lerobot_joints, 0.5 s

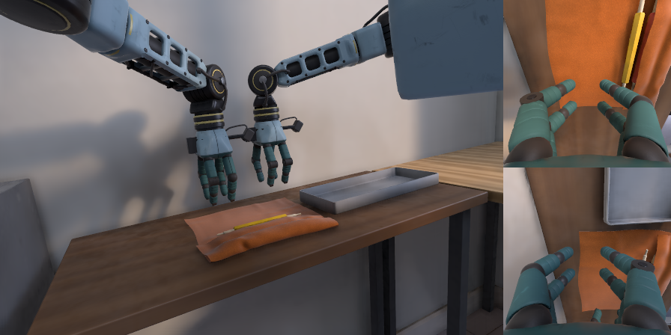R joints 88 13 -103 69 -87 77 64, 537 -45 65, 0 0 -100, -99 16 0, 37, tips 19 -27 131, 19 26 131, -19 27 131, -19 -27 131. L joints 93 26 -109 83 -85 73 -133, 514 106 63, -1 0 -100, -99 16 1, 33, tips 19 25 130, 19 -24 130, -19 -23 130, -19 24 130. Torso joints 640. Base. Camera -17 326 216, 85 -49 -18, -51 -85 -11
{"right_j1.pos": 88.2, "right_j2.pos": 13.5, "right_j3.pos": -102.6, "right_j4.pos": 69.0, "right_j5.pos": -87.1, "right_j6.pos": 77.2, "right_j7.pos": 64.4, "right_grip.pos": 33, "right_thumb_x.pos": 18.5, "right_thumb_y.pos": -26.8, "right_thumb_z.pos": 131.2, "right_index_x.pos": 18.6, "right_index_y.pos": 26.3, "right_index_z.pos": 131.1, "right_middle_x.pos": -18.6, "right_middle_y.pos": 26.9, "right_middle_z.pos": 131.2, "right_ring_x.pos": -18.6, "right_ring_y.pos": -26.8, "right_ring_z.pos": 131.1, "left_j1.pos": 93.1, "left_j2.pos": 26.1, "left_j3.pos": -109.1, "left_j4.pos": 83.5, "left_j5.pos": -84.6, "left_j6.pos": 72.9, "left_j7.pos": -132.9, "left_grip.pos": 29, "left_thumb_x.pos": 18.6, "left_thumb_y.pos": 24.8, "left_thumb_z.pos": 130.3, "left_index_x.pos": 18.6, "left_index_y.pos": -23.9, "left_index_z.pos": 130.1, "left_middle_x.pos": -18.6, "left_middle_y.pos": -23.5, "left_middle_z.pos": 130.2, "left_ring_x.pos": -18.6, "left_ring_y.pos": 23.9, "left_ring_z.pos": 130.0, "t1.pos": 639.8, "forward.pos": 0.0, "left.pos": 0.0, "turn_left.pos": 0.0}

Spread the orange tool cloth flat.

{"right_j1.pos": 87.5, "right_j2.pos": 9.2, "right_j3.pos": -102.3, "right_j4.pos": 65.2, "right_j5.pos": -87.1, "right_j6.pos": 77.2, "right_j7.pos": 64.9, "right_grip.pos": 33, "right_thumb_x.pos": 18.5, "right_thumb_y.pos": -27.6, "right_thumb_z.pos": 131.3, "right_index_x.pos": 18.6, "right_index_y.pos": 26.6, "right_index_z.pos": 131.1, "right_middle_x.pos": -18.6, "right_middle_y.pos": 26.9, "right_middle_z.pos": 131.1, "right_ring_x.pos": -18.6, "right_ring_y.pos": -26.9, "right_ring_z.pos": 131.0, "left_j1.pos": 90.9, "left_j2.pos": 21.9, "left_j3.pos": -107.7, "left_j4.pos": 69.4, "left_j5.pos": -83.1, "left_j6.pos": 73.8, "left_j7.pos": -142.5, "left_grip.pos": 34, "left_thumb_x.pos": 18.5, "left_thumb_y.pos": 27.0, "left_thumb_z.pos": 130.8, "left_index_x.pos": 18.6, "left_index_y.pos": -26.8, "left_index_z.pos": 130.8, "left_middle_x.pos": -18.6, "left_middle_y.pos": -26.4, "left_middle_z.pos": 130.9, "left_ring_x.pos": -18.6, "left_ring_y.pos": 26.7, "left_ring_z.pos": 130.7, "t1.pos": 639.8, "forward.pos": -0.1, "left.pos": -0.2, "turn_left.pos": 0.0}
